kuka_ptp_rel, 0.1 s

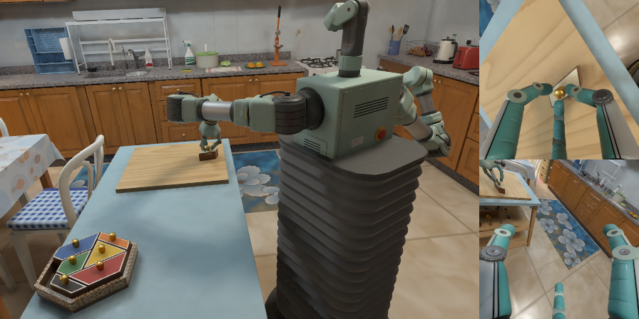R joints -21 39 80 142 -113 106 -124, 287 -418 293, 86 31 -40, 30 -95 -9, 142, tips 0 -82 147, 71 41 147, -71 41 147. L joints 88 36 -102 92 -134 75 -81, 622 198 86, 39 -2 -92, -50 -84 -19, 24, tips 0 19 146, 18 -10 146, -18 -10 147. Torso joints 385. Base. Camera -613 777 665, 77 -47 -43, -53 -84 -4

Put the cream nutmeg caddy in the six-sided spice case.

L: PTP_REL {A1 -0.09, A2 0.11, A3 -0.03, A4 0.12, A5 -0.09, A6 -0.07, A7 0.10}
L: GRIP(14.7)
L: SET_thumb({thumb_x 0.0, thumb_y 4.5, thumb_z 0.1})
L: SET_index({index_x 5.0, index_y -2.9, index_z 0.2})
L: SET_middle({middle_x -5.3, middle_y -3.4, middle_z 0.3})
